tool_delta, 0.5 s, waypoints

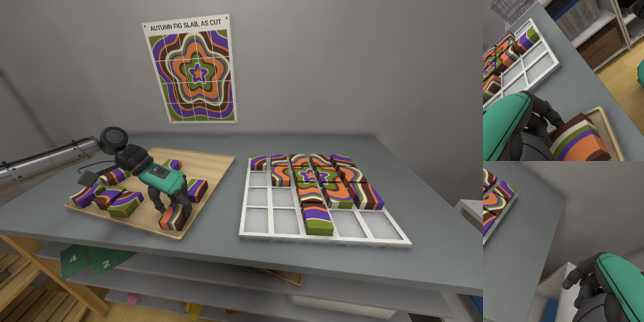R 471 165 135, 0 100 0, 31 0 95, 40, tips 15 9 124, 15 84 125, 6 44 74, -9 40 66, -21 39 60. L -197 353 331, -1 100 0, -99 -1 15, 33, tips 15 -14 124, 15 -79 125, 7 -44 70, -10 -40 62, -21 -39 56. Base. Head 18 21. Camera 391, -3 53 85, 100 6 0

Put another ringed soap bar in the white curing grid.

R500500500500500500499t500500500i500500500m500500500r500500500l500500500 L494483443500500477485t501484498i501515498m500500494r500499495l500499496 B500500500
